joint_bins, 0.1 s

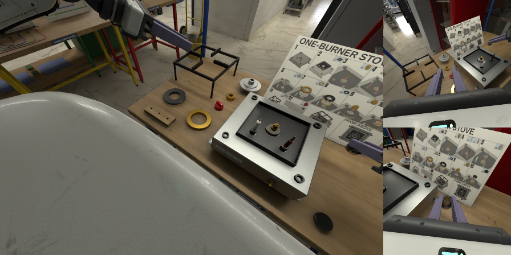R joints 84 62 -101 108 -138 28 50, 614 -216 918, 74 35 -58, 43 -90 0, 25. L joints 79 104 -62 128 -74 46 -3, 454 337 1111, 73 -39 -56, -46 -89 1, 30. Torso joints 342. Base. Camera 127 46 1301, 46 37 -81, 63 -78 0

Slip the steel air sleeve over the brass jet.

137 125 123 136 133 129 126 0 129 127 130 127 128 131 129 59 125 128 128 128
